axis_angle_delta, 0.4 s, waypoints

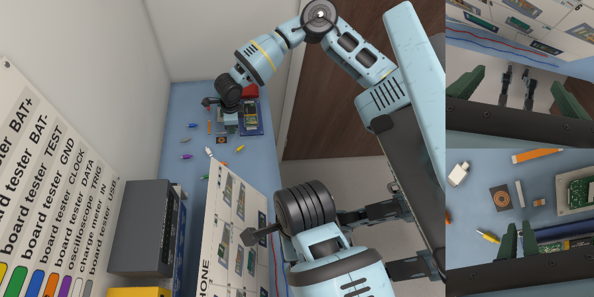R 555 -377 42, 0 0 -100, -4 -100 0, 11. L 461 78 217, 0 0 -100, 0 -100 0, 110. Base. Camera 555 204 796, 5 -55 -83, -99 5 -9

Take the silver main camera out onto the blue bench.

right position: 0.6 0.4 -2.9; rotation: 0.50 -0.87 0.03 0.5; gripper: 0.0
left position: 0.0 0.0 0.0
base: 0.0 0.0 0.0
